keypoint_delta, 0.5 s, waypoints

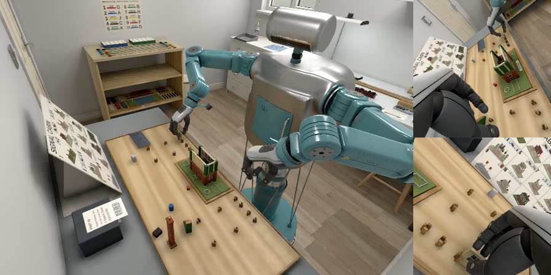R -95 618 873, 0 100 0, -84 0 -55, 16, tips 15 31 124, 21 62 125, 4 62 125. L 153 447 430, 0 100 0, 80 0 -60, 12, tips 15 -27 125, 15 -66 126, 7 -43 74. Base. Camera 680, 2 59 81, 100 -4 0

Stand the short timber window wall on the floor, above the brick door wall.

R500500500490500493510500506t500506500i500494500m500494500 L500500500497501503504501497t500500500i500500500m500500499
